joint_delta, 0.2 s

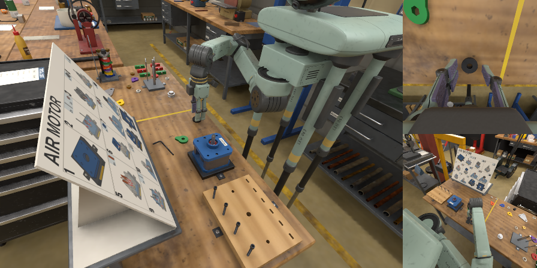R joints 107 102 -66 140 -64 95 -142, 458 -152 23, 0 0 -100, -1 -100 0, 52. Torso joints 612. Base. Camera 812 504 524, -39 -66 -64, -89 46 7

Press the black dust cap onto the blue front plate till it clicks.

R502489477513476491503500 B500500500
